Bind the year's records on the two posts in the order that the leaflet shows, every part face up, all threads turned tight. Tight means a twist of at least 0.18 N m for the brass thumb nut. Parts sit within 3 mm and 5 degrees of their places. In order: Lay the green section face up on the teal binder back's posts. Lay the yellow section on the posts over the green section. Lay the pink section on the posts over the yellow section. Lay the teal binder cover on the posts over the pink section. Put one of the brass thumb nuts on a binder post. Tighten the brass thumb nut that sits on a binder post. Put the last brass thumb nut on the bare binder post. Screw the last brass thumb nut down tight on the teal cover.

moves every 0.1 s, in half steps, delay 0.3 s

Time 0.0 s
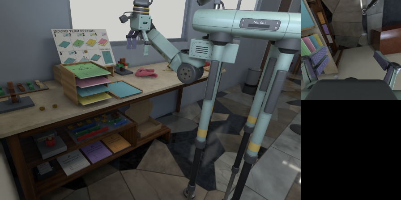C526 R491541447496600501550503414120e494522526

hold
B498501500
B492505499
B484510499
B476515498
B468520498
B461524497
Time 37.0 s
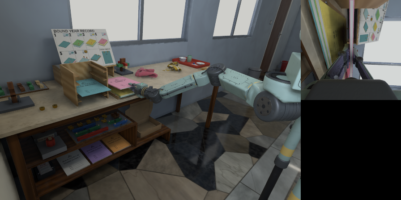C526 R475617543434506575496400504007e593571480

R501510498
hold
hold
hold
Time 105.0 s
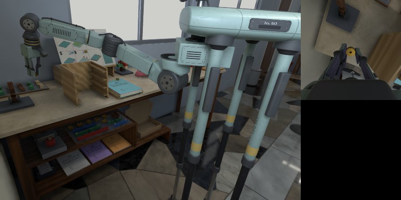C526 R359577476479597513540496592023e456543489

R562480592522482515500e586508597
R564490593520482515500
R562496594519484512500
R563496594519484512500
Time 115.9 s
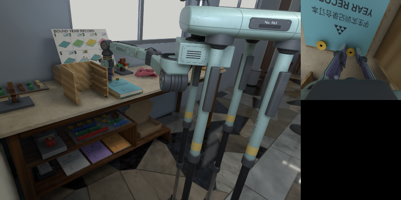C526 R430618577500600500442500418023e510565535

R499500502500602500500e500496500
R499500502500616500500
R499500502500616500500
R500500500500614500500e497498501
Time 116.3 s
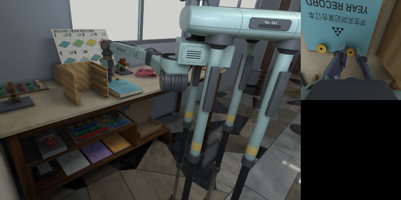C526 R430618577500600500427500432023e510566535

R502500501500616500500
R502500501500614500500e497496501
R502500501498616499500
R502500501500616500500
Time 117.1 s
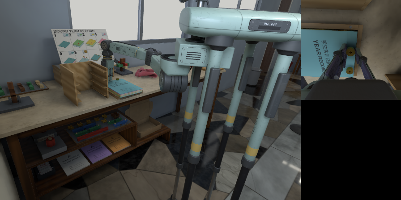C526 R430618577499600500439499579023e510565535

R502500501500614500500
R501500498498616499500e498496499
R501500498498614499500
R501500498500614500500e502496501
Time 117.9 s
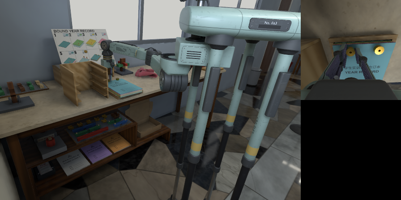C526 R430618577500600500584500554023e510565535

R500500500499616502500e499500502
R500500500500614500500
R498500499500616500500e500496500
R498500499500614500500
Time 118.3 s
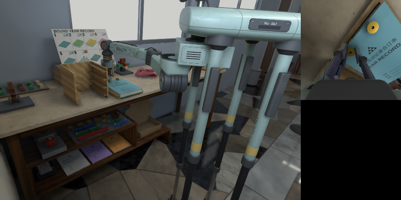C526 R430618577500600500596500472023e510565535

R498500499500618500500e498498499
R500500500500616500500
R500500500500592500500
R500500500500546500500
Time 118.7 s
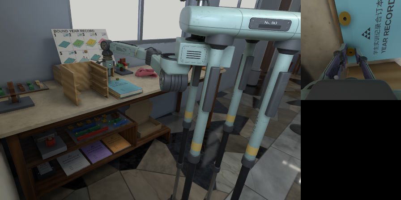C526 R430618577500600500545500411023e510565535

R500500500500514500500
hold
hold
R500500500500500500510
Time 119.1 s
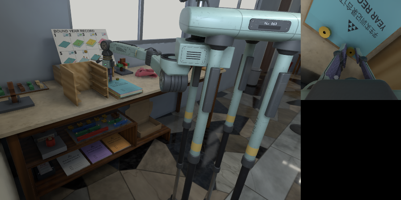C526 R430618577500600500485500401023e510565535

R500500500500500500509
hold
hold
R500500500500474500500e500496500
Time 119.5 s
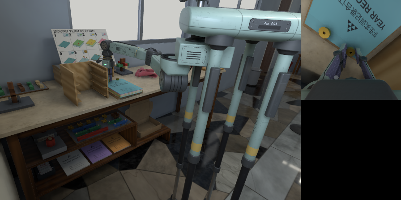C526 R430618577500600500484500401025e510565535

R500500500500430500500
R500500500500398500500e503494499
R500502500500386500500
R502500501500386500500
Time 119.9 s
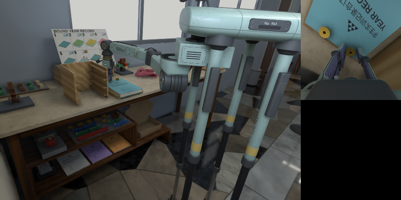C526 R430618577500600500490500400032e510565535

R502500501500386500500e504500500
R502500501500384500500
R500498500500386500500
R500500500500384500500e500502500
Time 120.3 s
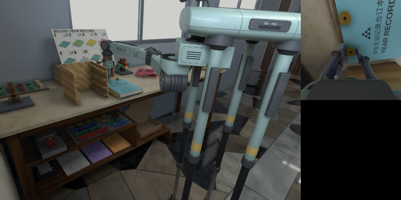C526 R430618577500600500562500422032e510565535

R499500502500386500500
R499500502500382500500e501498498
R500500500500384500500
R500500500500386500500e503496499
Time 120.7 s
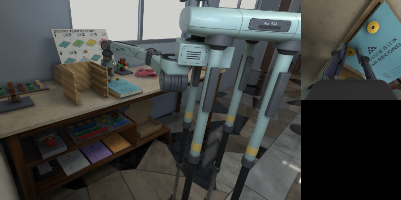C526 R430618577500600500600500493032e510565535

R500500500500386500500
R499498502500386500500
R500500500500384500500e497498501
R498500499500382500500
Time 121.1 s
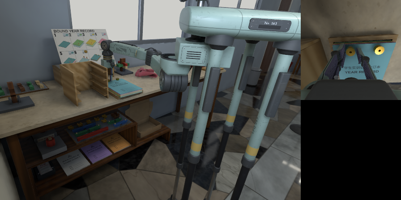C526 R430618577500600500571500570032e510565535

R500500500502384501500
R498500499500386500500e498502499
R500500500500384500500
R498500499500384500500e498498499
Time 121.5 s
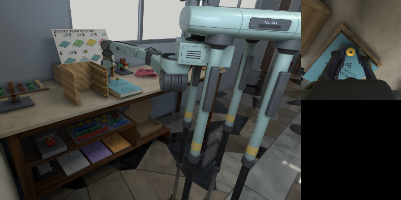C526 R430618577500600500496500600032e510565535

R500500500500384500500
R500500500500386500500e503496499
R500500500500382500500
R500500500500384500500
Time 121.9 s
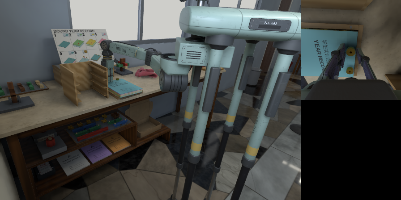C526 R430618577500600500431500572032e510565534

R498500499500384500500e502498501
R500500500500384500500
R500498500500386500500
R501500498499408502500
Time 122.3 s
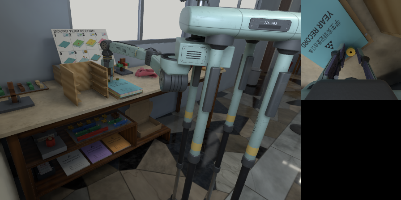C526 R430618577500600500401500488032e510565534

R500500500500454500500e500496500
hold
hold
R500500500500500500480
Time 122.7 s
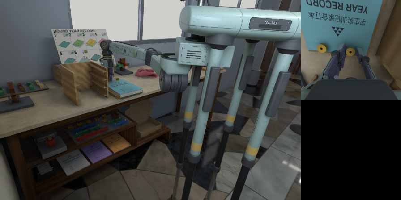C526 R430618577500600500438500422032e510566535

hold
hold
hold
hold
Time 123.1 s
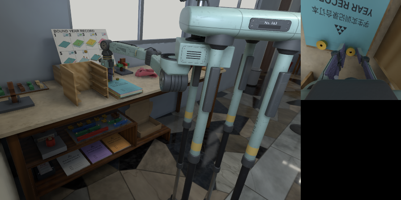C526 R430618577500600500442500418032e510565534

hold
hold
hold
R500500500499526502500
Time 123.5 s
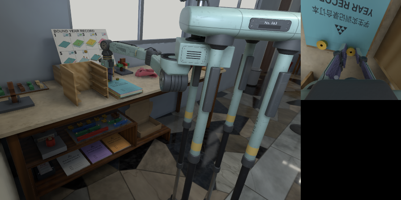C526 R430618577500600500443500418024e510565534

R500500500499570502500
R500500500500602500500e500496500
R500500500500614500500
R500500500500616500500
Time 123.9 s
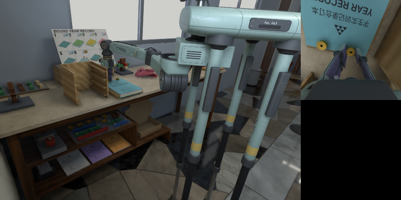C526 R430618577500600500437500422023e510565535

R500502500500616500500e497500501
R500502500500616500500
R499502502500614500500
R499502502500616500500e498500499
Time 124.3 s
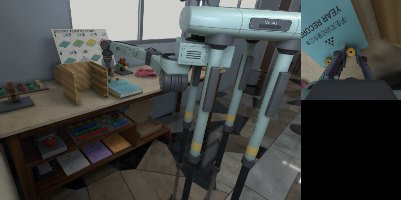C526 R430618577500600500401500488023e510565535

R499502502500616500500
R499502502500616500500e502496501
R499502502500616500500
R499502502500618500500
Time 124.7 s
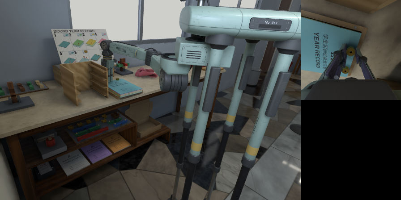C526 R430618577500600500424500565023e510565534

R502502501500618500500e504498500
R502502501500618500500
R502502501500616500500
R502502501500616500500e502498501
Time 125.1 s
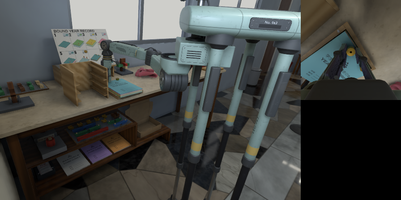C526 R430618577500600500497500600023e510565534

R502502501500614500500
R502502501500616500500
R502502501500614500500e502500501
R502502501500618500500
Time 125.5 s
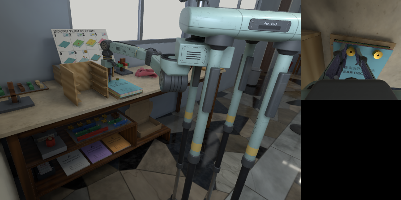C526 R430618577500600500572500569023e510565535

R502502501500616500500
R503502499500614500500e501498503
R503502499500614500500
R501502498500616500500e504496500
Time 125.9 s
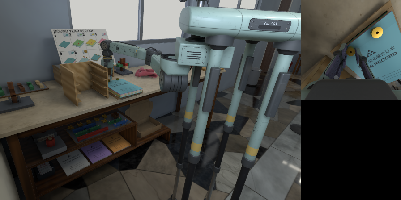C526 R430618577500600500600500503023e510565535

R501502498500616500500
R500502500500616500500
R500502500500614500500e500502500
R500502500500592500500
